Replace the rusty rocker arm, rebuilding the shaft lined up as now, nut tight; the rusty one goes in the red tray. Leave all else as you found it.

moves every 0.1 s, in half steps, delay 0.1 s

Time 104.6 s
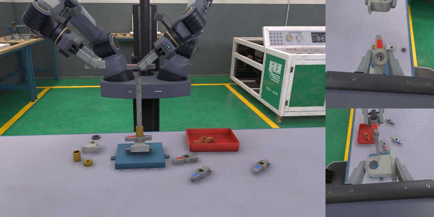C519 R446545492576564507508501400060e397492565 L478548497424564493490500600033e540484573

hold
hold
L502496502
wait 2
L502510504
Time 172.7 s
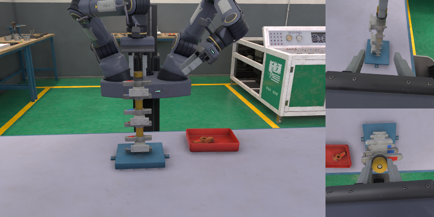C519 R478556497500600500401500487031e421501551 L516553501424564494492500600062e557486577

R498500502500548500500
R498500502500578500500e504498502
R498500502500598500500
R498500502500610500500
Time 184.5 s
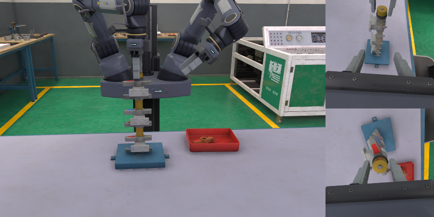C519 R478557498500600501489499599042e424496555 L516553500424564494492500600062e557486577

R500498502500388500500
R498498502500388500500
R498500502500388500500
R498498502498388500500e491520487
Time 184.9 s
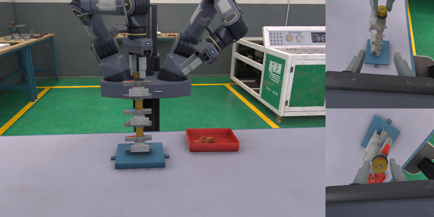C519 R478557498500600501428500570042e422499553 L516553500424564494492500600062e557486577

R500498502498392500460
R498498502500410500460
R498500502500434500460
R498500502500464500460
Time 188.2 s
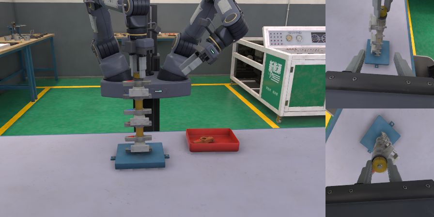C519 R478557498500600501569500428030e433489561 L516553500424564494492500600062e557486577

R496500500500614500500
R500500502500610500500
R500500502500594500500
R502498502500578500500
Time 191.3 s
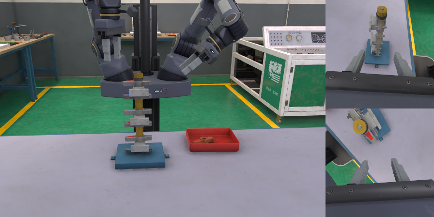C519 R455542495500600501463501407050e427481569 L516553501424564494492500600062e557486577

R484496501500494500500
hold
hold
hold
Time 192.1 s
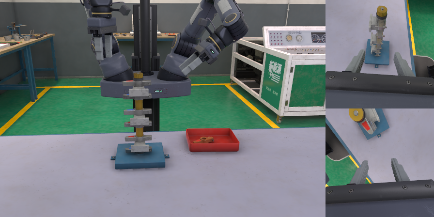C519 R450541495500600501469501405050e425481569 L516553501424564494492500600062e557486577

hold
hold
hold
hold
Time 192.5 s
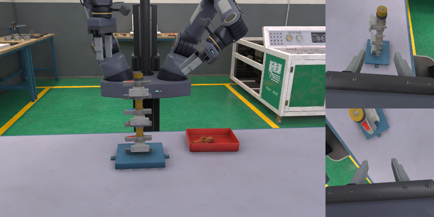C519 R450541495500600501469501405050e425481569 L516553501424564494492500600062e557486577

done
